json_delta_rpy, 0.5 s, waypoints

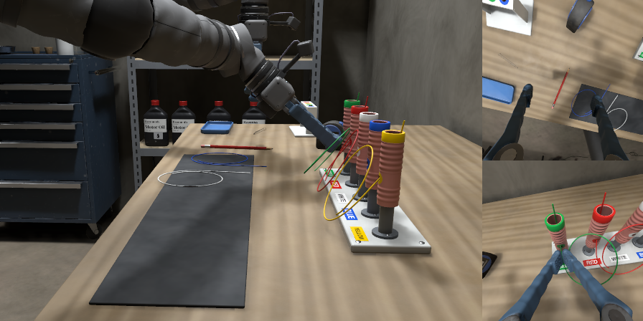R 708 135 73, 74 -9 -67, -11 -99 1, 0. L 584 385 135, 0 0 -100, 0 -100 0, 124. Camera 483 -712 270, 6 96 -26, 100 -6 0

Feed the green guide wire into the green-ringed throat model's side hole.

{"right": {"position": {"x": 0.0, "y": 0.0, "z": -0.1}, "grip": 0.11}}
